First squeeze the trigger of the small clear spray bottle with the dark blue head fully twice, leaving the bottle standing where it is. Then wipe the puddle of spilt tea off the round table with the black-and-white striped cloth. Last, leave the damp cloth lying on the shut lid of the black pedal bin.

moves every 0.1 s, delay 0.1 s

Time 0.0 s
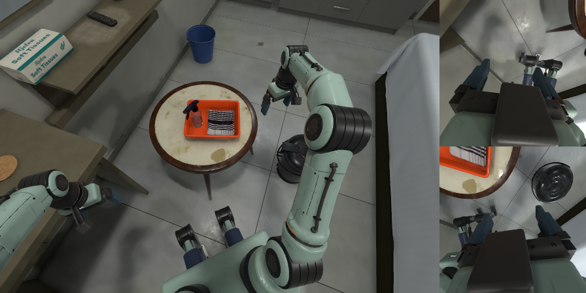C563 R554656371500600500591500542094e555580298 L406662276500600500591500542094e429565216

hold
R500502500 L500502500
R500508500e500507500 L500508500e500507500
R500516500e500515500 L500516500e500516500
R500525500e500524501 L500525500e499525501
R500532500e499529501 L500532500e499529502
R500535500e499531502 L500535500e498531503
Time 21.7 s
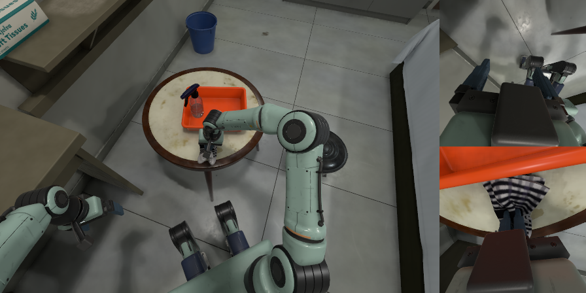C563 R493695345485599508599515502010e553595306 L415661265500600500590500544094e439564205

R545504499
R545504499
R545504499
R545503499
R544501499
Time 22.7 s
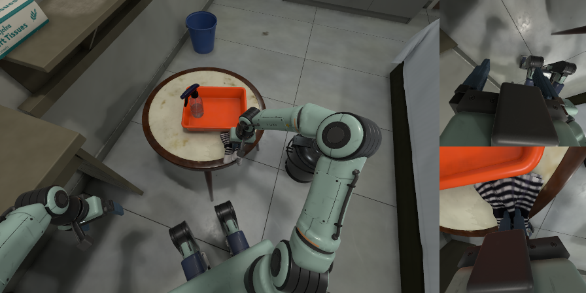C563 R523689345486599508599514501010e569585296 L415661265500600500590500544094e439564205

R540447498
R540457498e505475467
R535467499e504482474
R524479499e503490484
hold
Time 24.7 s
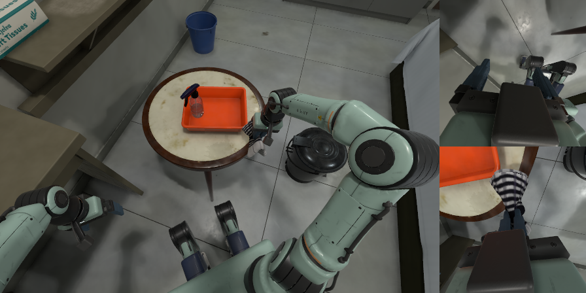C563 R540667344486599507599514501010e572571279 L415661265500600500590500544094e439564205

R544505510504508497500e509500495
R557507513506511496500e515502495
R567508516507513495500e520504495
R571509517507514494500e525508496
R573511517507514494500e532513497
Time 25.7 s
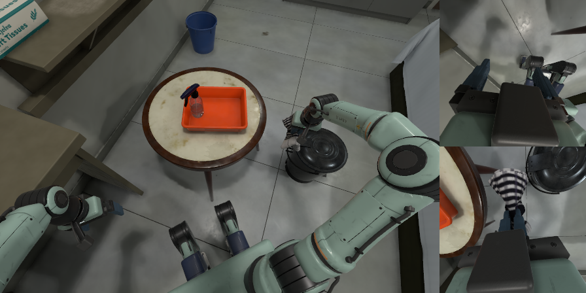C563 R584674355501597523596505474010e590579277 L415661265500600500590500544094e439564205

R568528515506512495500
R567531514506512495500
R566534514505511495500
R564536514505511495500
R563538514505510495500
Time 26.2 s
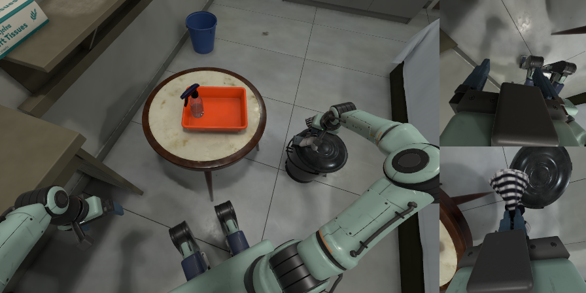C563 R611685362511595530591502459010e601590280 L415661265500600500590500544094e439564205

R562539513505510496500
R562541513506510496500
R560543513505510496500
R552548511505509496500
R541553509504507497500
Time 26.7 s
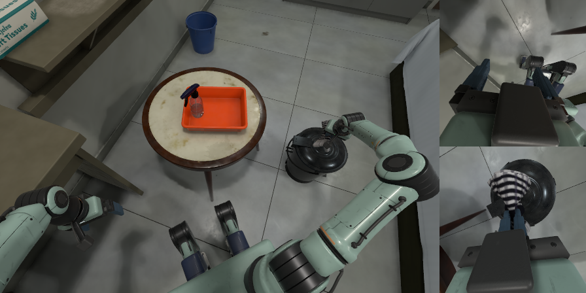C563 R636701367520592534585501447010e610608285 L415661265500600500590500544094e439564205

R526558506
R514560504
R505556502
R501550501e494537512
R499540501e494530509
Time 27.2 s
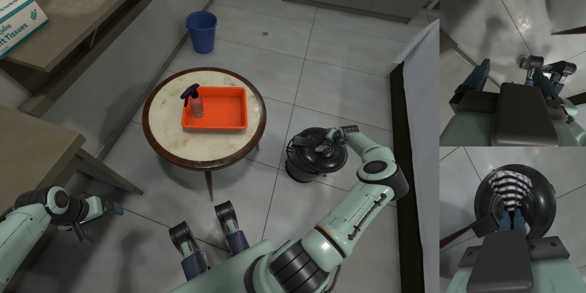C563 R647723370525590536582501442010e613629289 L415661265500600500590500544094e439564205

R499532501
R499521500
hold
hold
hold
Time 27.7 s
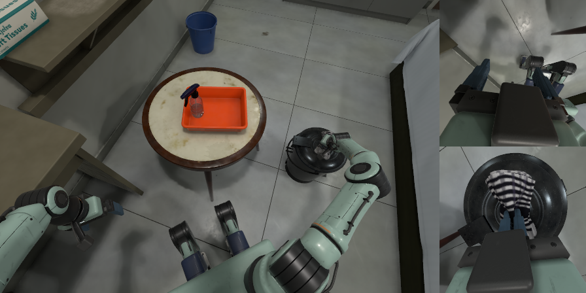C563 R643731369526590536581501441010e606635291 L410658269500600500591500542094e432561208

hold
R500504499499501500518
R500503499499501500540
R500502499499500500540
R499500498499500500540
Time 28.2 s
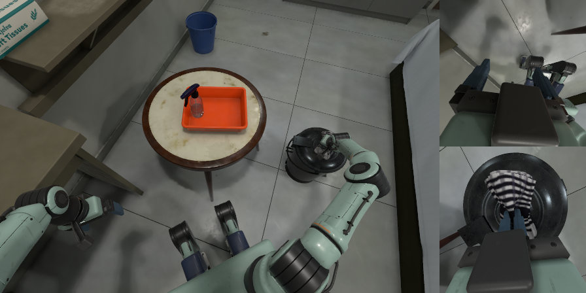C563 R644731369526590536580500440010e606635291 L410658269500600500591500542094e432561208

R497491496499500500540
R495480493499500500540
R493467490500500500540
R491455488500500500526
R488448484
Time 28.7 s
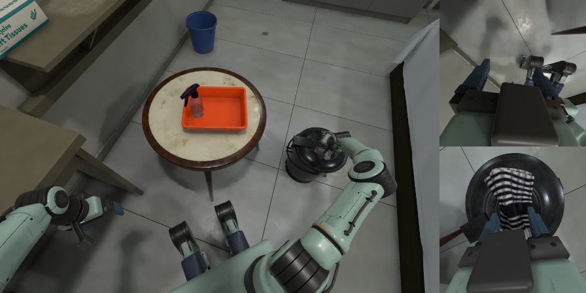C563 R646729368525590536582500442062e611631291 L415661265500600500590500544094e439564205

R486443481500500500512
R484441479
R484442479500500500506
R486450482
R489461486
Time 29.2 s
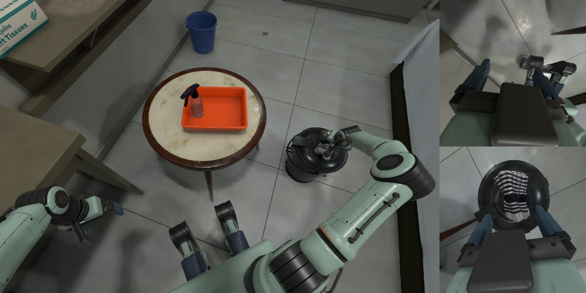C563 R641708361526589536582500442094e609607285 L415661265500600500590500544094e439564205

R493476491
R496488495
hold
hold
hold
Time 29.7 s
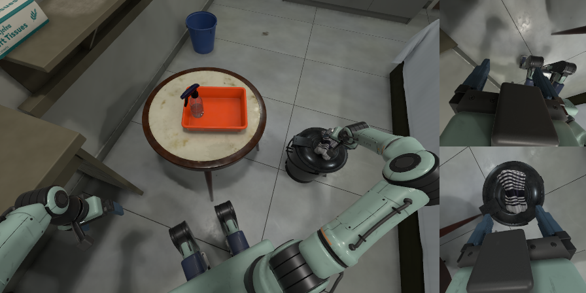C563 R634695357526590536580500441094e602595280 L410658269500600500591500542094e432561208

hold
hold
hold
hold
hold
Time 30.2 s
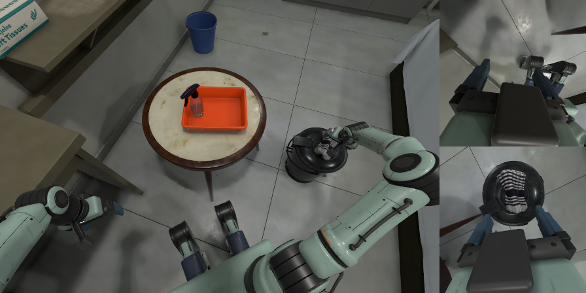C563 R638698357526590536582500442094e607597281 L415661265500600500590500544094e439564205

hold
hold
hold
hold
hold
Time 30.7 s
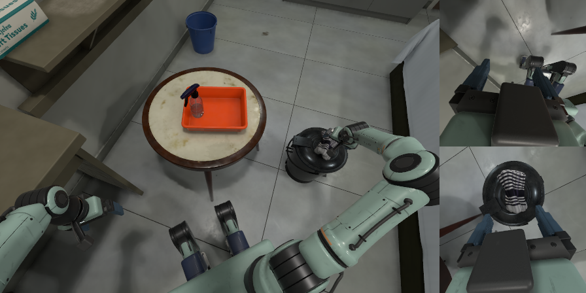C563 R638698358526590536582500442094e607597281 L415661265500600500590500544094e439564205

hold
hold
hold
hold
hold
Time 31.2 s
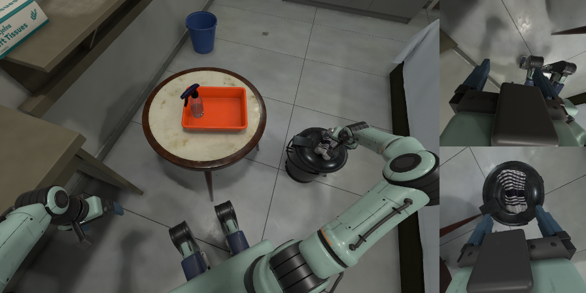C563 R638698358526590536582500442094e607597281 L415661265500600500590500544094e439564205

done
